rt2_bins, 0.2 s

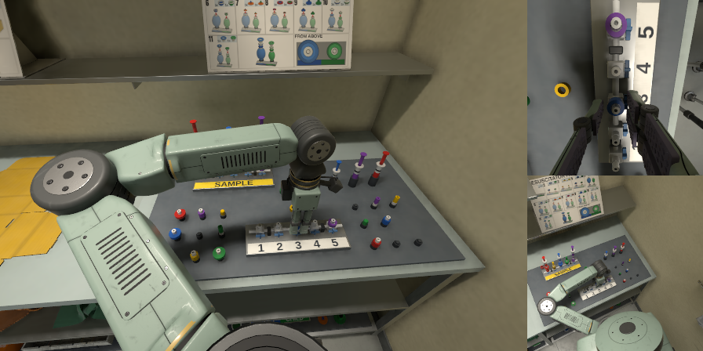R 578 -71 71, 0 0 -100, -99 -11 0, 31. Base. Camera 239 3 536, 74 3 -67, 4 -100 0

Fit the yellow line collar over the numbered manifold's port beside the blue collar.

0 128 128 129 128 128 128 187 128 128 128
